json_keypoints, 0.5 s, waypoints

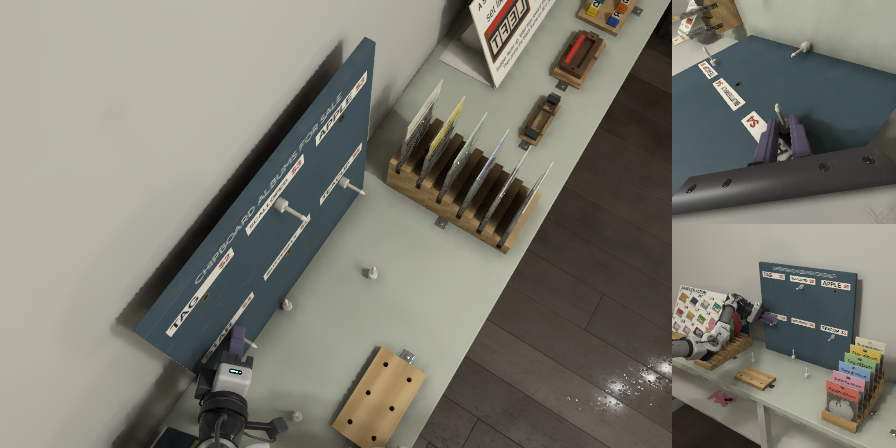R 987 115 187, 59 -63 -50, -9 57 -82, 17. Base. Camera 736 147 1162, 26 -27 -93, -73 -68 0
{"arm": {"points": [915.8, 190.3, 246.8, 988.8, 104.4, 201.5, 985.4, 125.2, 171.5]}, "base": [0.0, 0.0, 0.000]}

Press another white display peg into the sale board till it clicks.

{"arm": {"points": [916.3, 189.8, 246.8, 989.6, 100.2, 206.3, 984.7, 129.3, 164.9]}, "base": [-0.3, -0.1, 0.000]}
